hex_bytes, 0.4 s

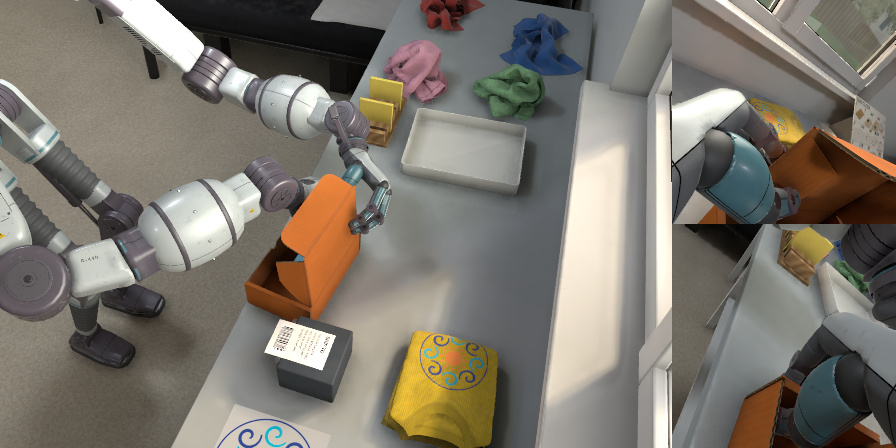R -47 1068 932, 15 99 -9, 56 -1 83, 4, tips 21 43 153, 29 66 154, 6 70 154. L 28 963 853, -44 34 -83, -88 0 47, 12, tips 22 -40 152, 30 -71 154, 5 -73 154. Base. Camera 1830, 0 75 66, 100 0 0

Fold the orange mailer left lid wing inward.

800800800800800800FFF80B8007F37FC813805800800800800800800800800800E767FC8007F48007ED7F07FF7E97F3800800800
